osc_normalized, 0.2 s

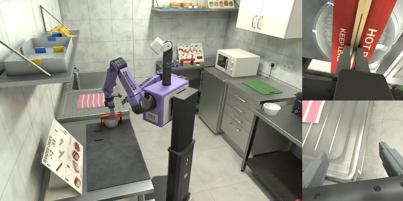R 502 -67 108, 71 -22 -67, -29 -96 0, 94. L 447 165 108, -7 -11 -99, 85 -53 0, 12. Base. Camera -748 1169 986, 56 -70 -44, -78 -63 1

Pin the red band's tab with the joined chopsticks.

[0.000, 0.000, 0.000, 0.000, 0.000, 0.000, -1.00, -0.008, -0.008, -0.002, 0.003, -0.002, 0.000, 0.36, 0.000, 0.000, 0.000]
